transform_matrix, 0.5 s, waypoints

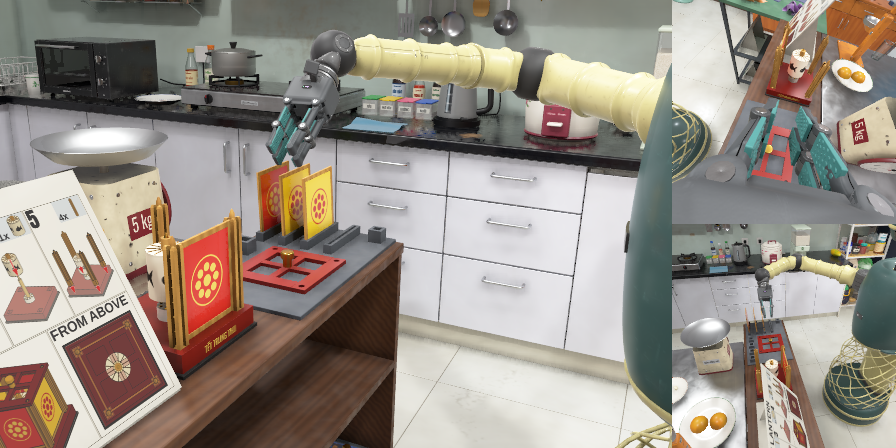R 746 -57 225, 2 78 -63, 100 -4 -2, 26. Base. Camera 209 947 468, 38 -87 -31, -91 -41 1
matrix: 0.040 0.999 0.018 0.746 0.625 -0.039 0.780 -0.057 0.780 -0.020 -0.626 0.225; gripper: 0.026
base: 0.000 0.000 0.000

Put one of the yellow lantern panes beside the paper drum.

matrix: 0.053 0.999 0.005 0.767 0.628 -0.037 0.777 -0.238 0.776 -0.038 -0.629 0.211; gripper: 0.030
